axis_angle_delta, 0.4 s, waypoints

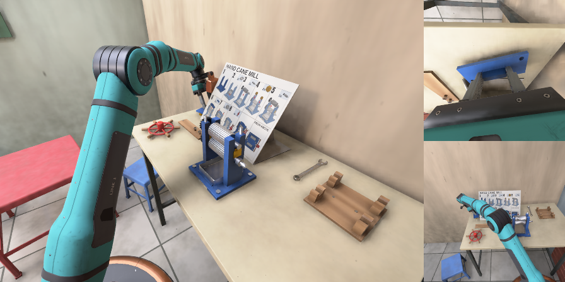R 925 249 41, -4 -39 -92, 100 -10 0, 50. Camera 134 -351 448, 68 50 -54, 58 -81 -1

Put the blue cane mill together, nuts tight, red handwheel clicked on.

position: 0.0 0.1 3.8; rotation: -0.72 -0.69 0.01 0.1; gripper: 4.0
